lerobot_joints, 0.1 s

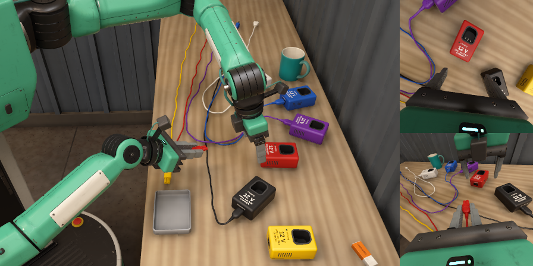R joints 54 -7 -84 90 -151 40 27, 441 371 95, 23 86 -45, 97 -26 0, 18. L joints 78 75 -87 106 -107 83 91, 539 489 94, 10 16 -98, 85 -53 0, 90. Torso joints 654. Camera 928 -131 795, -50 54 -68, 73 68 0
{"right_j1.pos": 54.0, "right_j2.pos": -7.5, "right_j3.pos": -84.0, "right_j4.pos": 90.0, "right_j5.pos": -151.0, "right_j6.pos": 39.9, "right_j7.pos": 27.5, "right_grip.pos": 17, "left_j1.pos": 77.9, "left_j2.pos": 74.7, "left_j3.pos": -86.7, "left_j4.pos": 106.5, "left_j5.pos": -106.8, "left_j6.pos": 82.8, "left_j7.pos": 91.4, "left_grip.pos": 82, "t1.pos": 653.9}

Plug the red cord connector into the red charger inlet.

{"right_j1.pos": 54.0, "right_j2.pos": -7.5, "right_j3.pos": -84.0, "right_j4.pos": 90.1, "right_j5.pos": -151.0, "right_j6.pos": 40.0, "right_j7.pos": 27.5, "right_grip.pos": 0, "left_j1.pos": 76.9, "left_j2.pos": 76.3, "left_j3.pos": -87.7, "left_j4.pos": 107.8, "left_j5.pos": -115.6, "left_j6.pos": 79.5, "left_j7.pos": 87.5, "left_grip.pos": 82, "t1.pos": 653.8}
